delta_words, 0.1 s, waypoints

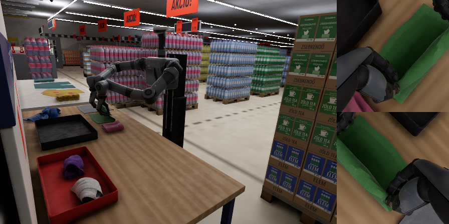R -557 459 1607, 52 78 34, -48 60 -64, 2, tips 18 39 122, 24 58 124, 6 58 124, -13 53 121. L -450 462 1444, 51 79 34, 77 -60 21, 0, tips 17 -40 122, 24 -58 124, 6 -56 123, -13 -53 121. Base. Camera 537, 1 29 96, 100 -4 0

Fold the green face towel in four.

R left 2 down 2 away 2 tipaway 0 close 2t501511496i499492497m500497498r500500500 L down 1 near 1 tipaway 0 close 1t501491497i499508497m500501500r500500500 B500500500
